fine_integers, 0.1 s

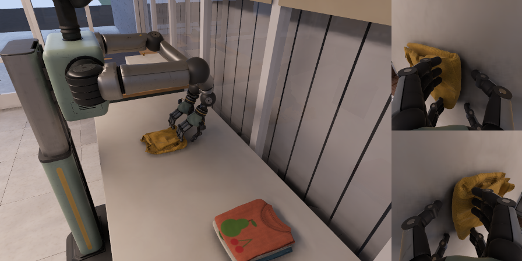R 465 -64 36, -46 5 -88, -89 0 47, 59, tips 0 -39 145, 23 37 146, 0 38 147, -23 37 146. L 466 56 35, -47 -5 -88, 88 -1 -47, 58, tips 0 38 145, 23 -38 147, 0 -38 146, -23 -38 146. Base. Camera 81 -1010 754, 35 76 -55, 91 -41 1
46533,-6386,3551,19616,-19768,-5355,5883,0,-3876,14494,2303,3730,14623,0,3777,14655,-2303,3730,14635,46569,5614,3512,-19707,-19686,5388,5822,0,3833,14472,2303,-3771,14668,0,-3760,14640,-2303,-3777,14644,0,0,0

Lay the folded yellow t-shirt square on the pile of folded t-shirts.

46362,-6391,3309,19570,-19716,-5430,5399,0,-3424,14442,2303,3529,14623,0,3570,14656,-2303,3583,14635,46363,5667,3318,-19662,-19636,5459,5336,0,3373,14472,2303,-3623,14668,0,-3612,14640,-2303,-3570,14644,-4,22,2
